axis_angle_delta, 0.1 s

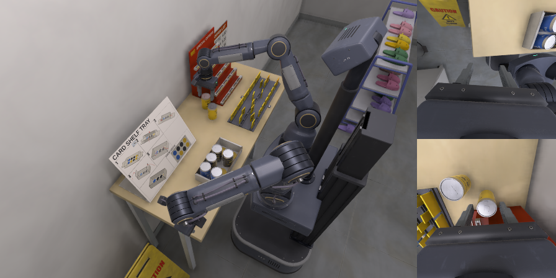R 548 -123 906, 0 0 -100, 100 -1 0, 60. L 250 474 959, -1 -26 -97, -6 -96 26, 60. Base. Camera 35 755 1851, 31 -53 -79, -88 -48 -2

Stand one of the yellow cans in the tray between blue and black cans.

right position: 0.0 0.1 -1.4; rotation: 0.63 -0.77 -0.10 0.1
base: 0.0 0.0 0.0
